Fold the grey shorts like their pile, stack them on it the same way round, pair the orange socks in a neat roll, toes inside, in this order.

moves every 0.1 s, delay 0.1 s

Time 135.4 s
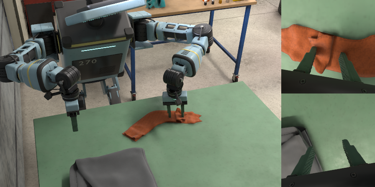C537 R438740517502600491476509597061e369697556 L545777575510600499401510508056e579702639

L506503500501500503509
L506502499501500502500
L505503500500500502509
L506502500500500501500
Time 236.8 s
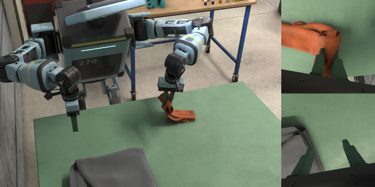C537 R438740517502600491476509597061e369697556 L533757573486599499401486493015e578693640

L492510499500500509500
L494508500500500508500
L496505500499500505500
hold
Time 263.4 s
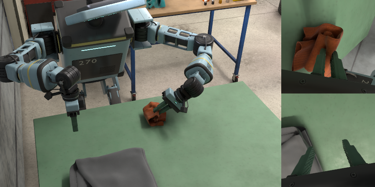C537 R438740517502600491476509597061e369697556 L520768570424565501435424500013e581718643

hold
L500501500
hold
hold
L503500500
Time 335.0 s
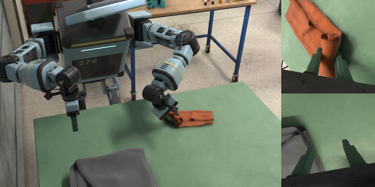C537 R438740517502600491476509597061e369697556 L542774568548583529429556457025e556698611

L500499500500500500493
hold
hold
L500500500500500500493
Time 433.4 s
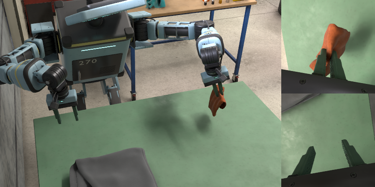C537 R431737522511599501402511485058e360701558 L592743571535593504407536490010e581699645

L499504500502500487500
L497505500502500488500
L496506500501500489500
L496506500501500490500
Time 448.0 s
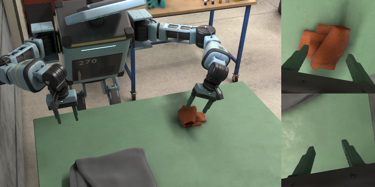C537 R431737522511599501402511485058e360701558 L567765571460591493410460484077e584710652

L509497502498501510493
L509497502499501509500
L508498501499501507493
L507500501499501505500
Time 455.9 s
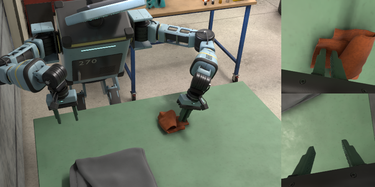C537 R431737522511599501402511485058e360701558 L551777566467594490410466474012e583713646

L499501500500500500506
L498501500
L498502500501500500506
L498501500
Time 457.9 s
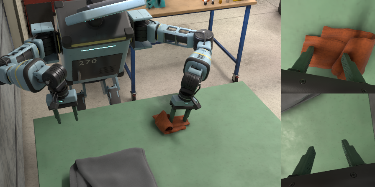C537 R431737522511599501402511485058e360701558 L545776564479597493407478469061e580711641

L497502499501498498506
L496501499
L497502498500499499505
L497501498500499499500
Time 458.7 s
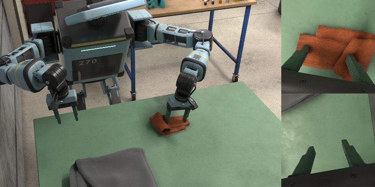C537 R431737522511599501402511485058e360701558 L543776563484598494408483466082e579709638

L497501499500499499505
L497501498500499500500
L497501498500498500505
L497501498501498499500
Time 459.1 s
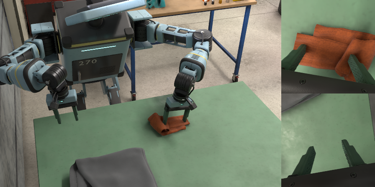C537 R431737522511599501402511485058e360701558 L542776562485599494408484464093e578709637

L497502498501499499505
L497501498500499500500
L498501499500499500506
L498501498500499499500
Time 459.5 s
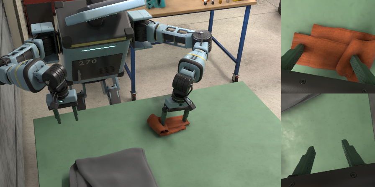C537 R431737522511599501402511485058e360701558 L540776562486599494409485461108e577709635

L498502498500498499500
L498501499
hold
hold
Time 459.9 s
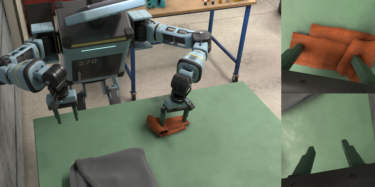C537 R431737522511599501402511485058e360701558 L540776561488599494410486460108e577708634

hold
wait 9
L501497499500500501497
L501493499500500501495
L501490499
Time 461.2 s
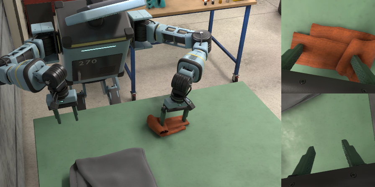C537 R431737522511599501402511485058e360701558 L540775561487599494410486460103e577708634

L501490499500500501497
L501490499499500501500
L501490500499500501493
L500489500
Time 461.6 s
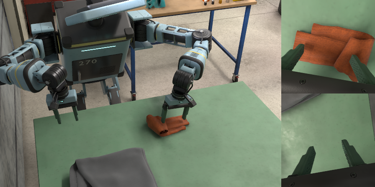C537 R431737522511599501402511485058e360701558 L540771561486599494410484460094e577707635

L500488500500501501493
L500488500499502502500
L500489500499502502493
L500491500499502502500
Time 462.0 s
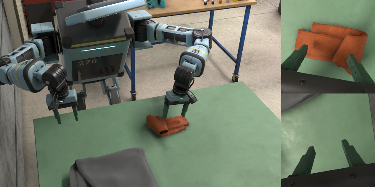C537 R431737522511599501402511485058e360701558 L540766561483598493409482462080e578706636

L500494500499502503493
L500497500499501503500
L501499500499501503493
L501500500499502503500e501498502
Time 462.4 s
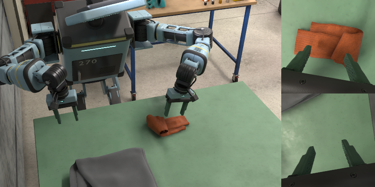C537 R431737522511599501402511485058e360701558 L540763561479597492409478464066e578706637

L501500501499502503493
L501499501499501503500
L502500501499501503493
L502500500499502504500
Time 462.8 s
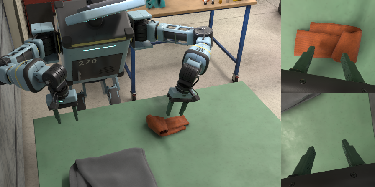C537 R431737522511599501402511485058e360701558 L541763561475596491410473466052e579706639

L502500501499502504493
L503500501499501504500
L503500501498501504493
L503499501498502504500
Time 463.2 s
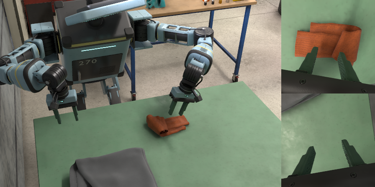C537 R431737522511599501402511485058e360701558 L542763561469594490411467469038e580707641

L503499501499502504493
hold
L501500500500500501493
L500500500
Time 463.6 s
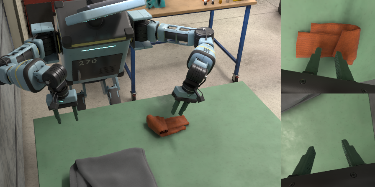C537 R431737522511599501402511485058e360701558 L543763562464593489412463471024e581708643

L500500500500500500493
hold
L500501500500500500496
L497506498499502501500
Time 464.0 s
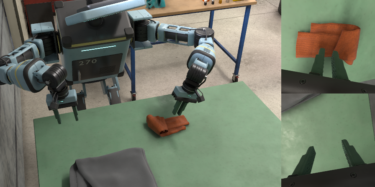C537 R431737522511599501402511485058e360701558 L543763562464593489412462471012e581708643

L495511496499504501500
L495512495500504501500
L495512495500503501500
L495511496500503501500
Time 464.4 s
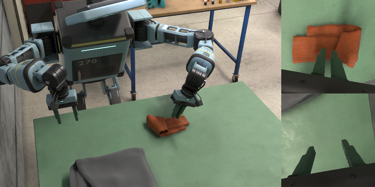C537 R431737522511599501402511485058e360701558 L541767560462592490411461476012e580710641

L496510497500503501500
L496509497
L497509498
L498509499
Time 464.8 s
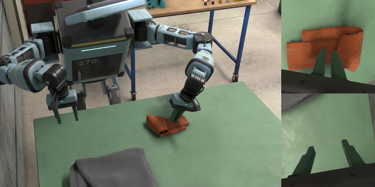C537 R431737522511599501402511485058e360701558 L539772558461592491411460479012e579713638

L498508499
L498507499
L498507500
L498506500
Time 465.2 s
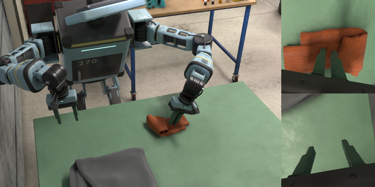C537 R431737522511599501402511485058e360701558 L539775558461592491411460479012e579714637

L498504500500501500503
L499502500500501498500
L499501500501500496508
L500501500501500495500e498493496
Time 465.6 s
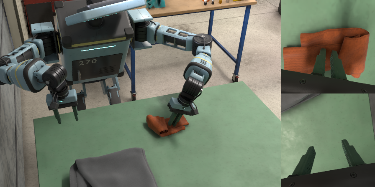C537 R431737522511599501402511485058e360701558 L538776558463592491410462479012e578715637

L501501500501500495513
L502501500501500494500
L503503501502501494505
L504502501502501494500
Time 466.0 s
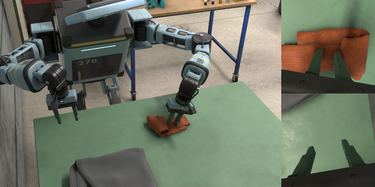C537 R431737522511599501402511485058e360701558 L538776558470595493407470479029e577712635

L504502501501501494506
L504502501501501495500
L504502501501501495505
L504502500501501495500
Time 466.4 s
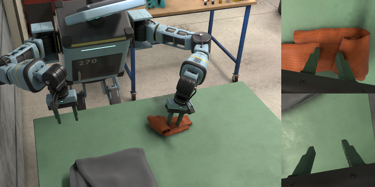C537 R431737522511599501402511485058e360701558 L540776558478597495405478480040e577711633

L504502500501501496506
L504501500501501497500
L504502501501501498506
L504502501500501498500
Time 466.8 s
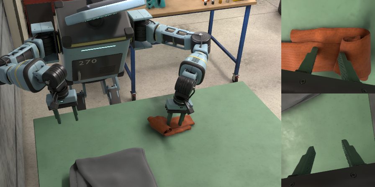C537 R431737522511599501402511485058e360701558 L541776559483599497403483482051e576710632

L504502501500500498506
L504501500501500498500
L504502500501501498506
L504502501
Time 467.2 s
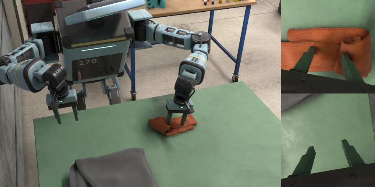C537 R431737522511599501402511485058e360701558 L542777559487599498402486483062e576709632

L504501501500500499506
L504501501500500499500
L504502500500501499506
L504501500500501499500
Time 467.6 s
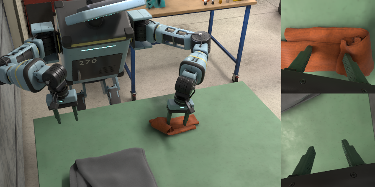C537 R431737522511599501402511485058e360701558 L544777559488599498402488483073e576709632

L504501500500501499506
L504501500500501499500
L504501500501501499506
L504501500
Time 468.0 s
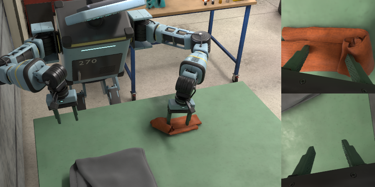C537 R431737522511599501402511485058e360701558 L545777559490599498402490485084e576709632

L503501501500500499507
L504501501
L504501500500501499506
L504501500
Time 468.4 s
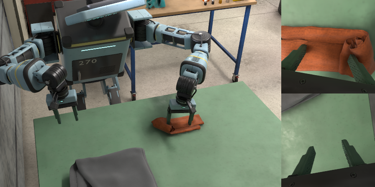C537 R431737522511599501402511485058e360701558 L547777559491600499401491485096e576709632

L503501500500501500506
L503501500500501500500
L503501500500501499506
L504501500
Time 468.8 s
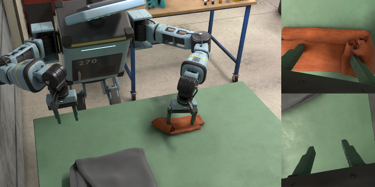C537 R431737522511599501402511485058e360701558 L548777559492600499401492487107e576709632

L503501500500501500500
L502501500
hold
hold
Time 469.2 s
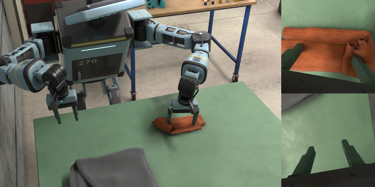C537 R431737522511599501402511485058e360701558 L549777559492600499401492488108e576709633

L501502500500500499500
L501502500500500498500
L501502500
L502502500
L504501501e500495500
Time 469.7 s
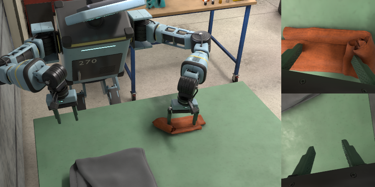C537 R431737522511599501402511485058e360701558 L550777560494600499401494488108e576709633

L505501503500501499500e501495502
L506502505500502499500e503500505
L507502506500502500500
L508501507501503500500
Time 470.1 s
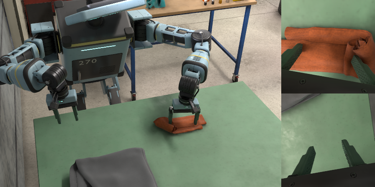C537 R431737522511599501402511485058e360701558 L552777561495600499401495489108e577708634

L509501508501503500500
L509501508500503500500
L510501508500504500500
L509501508500504500500
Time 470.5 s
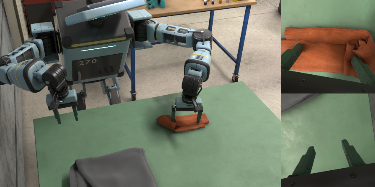C537 R431737522511599501402511485058e360701558 L555777564495600500400495494108e579708637

L508501507500503500500
L507501507500503500500
L506502507500503500500
L506502507500503500500
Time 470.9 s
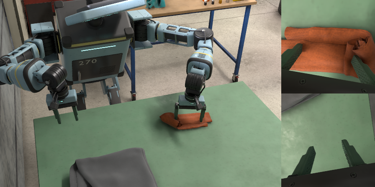C537 R431737522511599501402511485058e360701558 L559777567495600500400495499108e580709641

L506501506501503500500
L506501506501502500500
L506501507500502500500
L506501507500503500500
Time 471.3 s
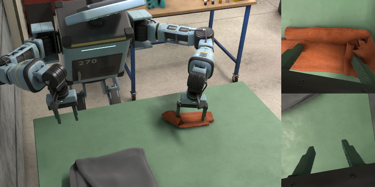C537 R431737522511599501402511485058e360701558 L561777570495600500400495503108e581709644

L505501507500503500500
L505502507500503500500
L505502507500503500500
L505501507
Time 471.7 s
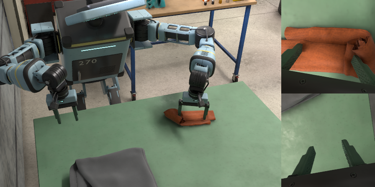C537 R431737522511599501402511485058e360701558 L564777573495600500400495507108e583709647

L504501506501502500500
L503502504
hold
hold
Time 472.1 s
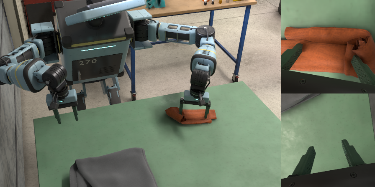C537 R431737522511599501402511485058e360701558 L565777575495600501401495510108e584709649

hold
hold
L499499500500500497496
L499497501499499494492
L498497501499499494500
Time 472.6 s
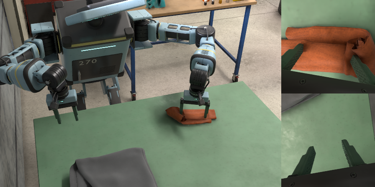C537 R431737522511599501402511485058e360701558 L565777575498600500401498510100e584709649

L498498500499499495493e499493498
L496499500500499496500
L496499501500498497493
L496500501
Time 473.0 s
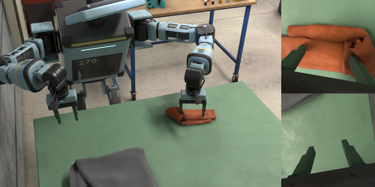C537 R431737522511599501402511485058e360701558 L564776575505600500400505508087e583707649

L497500501500499498492
L496500501500498498500
L496500501500498499493
L495501501500498499500
